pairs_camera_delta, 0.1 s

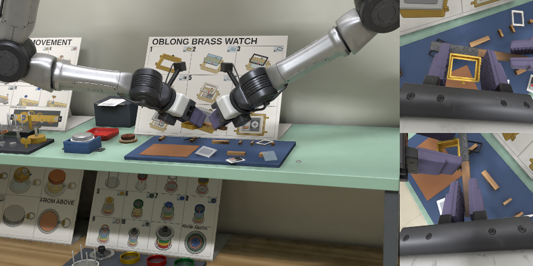R 46 -32 1674, -52 43 74, 74 -21 64, 11. L -18 -39 1717, 64 41 65, 65 16 -74, 45. Base. Camera 1331, -5 -97 -25

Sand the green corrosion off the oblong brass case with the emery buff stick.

R: position x=+6 y=+2 z=-9 rotation rx=-0.1 ry=-0.2 rz=-0.1 grip=-11 | L: position x=+1 y=+1 z=-1 rotation rx=-0.1 ry=+0.0 rz=-0.1 grip=-10 | base forward=+0 left=+0 turn_left=+0.0
